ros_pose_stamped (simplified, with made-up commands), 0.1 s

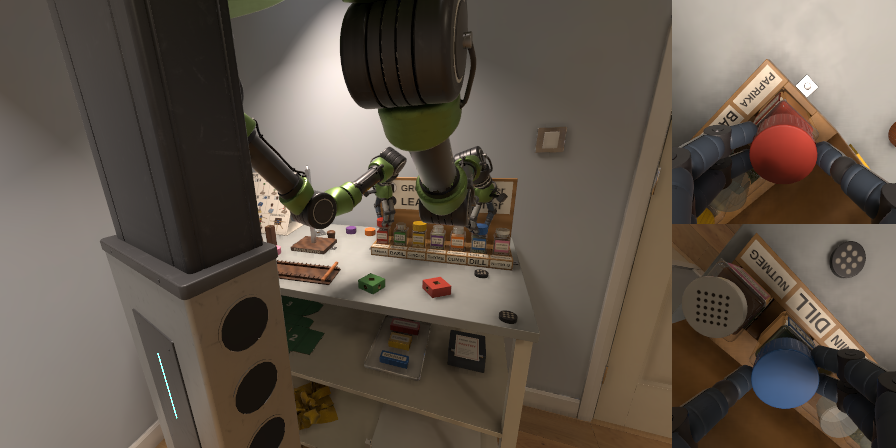R 769 -150 120, 1 0 -100, -91 41 -1, 40, tips 0 -29 146, 12 28 147, -12 28 147. L 681 169 121, -1 0 -100, 56 83 0, 40, tips 0 30 145, 12 -28 147, -12 -27 147. Base. Camera -277 -403 478, 73 61 -31, 63 -78 -6
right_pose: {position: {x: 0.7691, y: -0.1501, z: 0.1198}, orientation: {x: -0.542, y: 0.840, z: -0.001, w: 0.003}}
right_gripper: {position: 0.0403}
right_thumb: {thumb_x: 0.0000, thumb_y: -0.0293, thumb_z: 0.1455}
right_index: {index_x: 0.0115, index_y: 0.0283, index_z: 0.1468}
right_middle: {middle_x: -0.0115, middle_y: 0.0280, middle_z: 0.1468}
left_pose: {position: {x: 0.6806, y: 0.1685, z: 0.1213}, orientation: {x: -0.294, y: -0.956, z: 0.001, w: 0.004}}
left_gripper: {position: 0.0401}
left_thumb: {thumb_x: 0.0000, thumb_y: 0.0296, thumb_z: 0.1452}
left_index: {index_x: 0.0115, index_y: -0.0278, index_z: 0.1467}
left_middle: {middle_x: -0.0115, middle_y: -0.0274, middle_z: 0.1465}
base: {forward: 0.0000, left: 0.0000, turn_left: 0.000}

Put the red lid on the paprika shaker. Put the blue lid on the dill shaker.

right_pose: {position: {x: 0.7695, y: -0.1502, z: 0.1160}, orientation: {x: -0.542, y: 0.840, z: -0.001, w: 0.004}}
right_gripper: {position: 0.0421}
right_thumb: {thumb_x: 0.0000, thumb_y: -0.0308, thumb_z: 0.1455}
right_index: {index_x: 0.0115, index_y: 0.0299, index_z: 0.1468}
right_middle: {middle_x: -0.0115, middle_y: 0.0294, middle_z: 0.1467}
left_pose: {position: {x: 0.6805, y: 0.1692, z: 0.1165}, orientation: {x: -0.293, y: -0.956, z: 0.001, w: 0.004}}
left_gripper: {position: 0.0419}
left_thumb: {thumb_x: 0.0000, thumb_y: 0.0311, thumb_z: 0.1452}
left_index: {index_x: 0.0115, index_y: -0.0293, index_z: 0.1467}
left_middle: {middle_x: -0.0115, middle_y: -0.0289, middle_z: 0.1465}
base: {forward: 0.0001, left: 0.0000, turn_left: 0.000}
